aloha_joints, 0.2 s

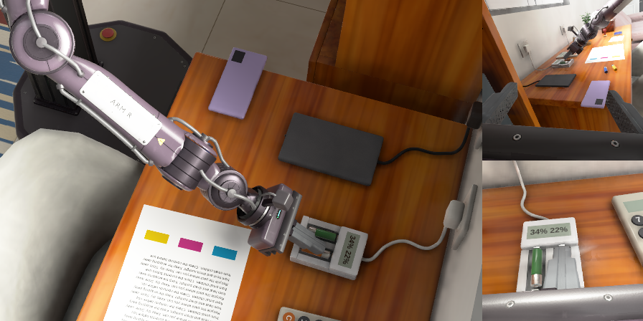R joints 33 44 -47 45 -10 2 -120, 678 -479 46, 81 -1 -59, -1 -100 0, 0. L joints 22 71 -80 110 19 32 -154, 392 107 190, 43 -90 -7, -86 -39 -33, 110. Torso joints 789. Camera 724 -1030 1333, -15 46 -88, 95 32 0
[0.392, 1.236, -1.402, 1.924, 0.336, 0.560, -2.693, 1.00, 0.573, 0.768, -0.825, 0.781, -0.169, 0.037, -2.093, 0.00, 0.789]

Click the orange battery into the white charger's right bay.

[0.394, 1.234, -1.401, 1.922, 0.334, 0.559, -2.692, 1.00, 0.586, 0.739, -0.834, 0.726, -0.159, 0.063, -2.105, 0.00, 0.789]
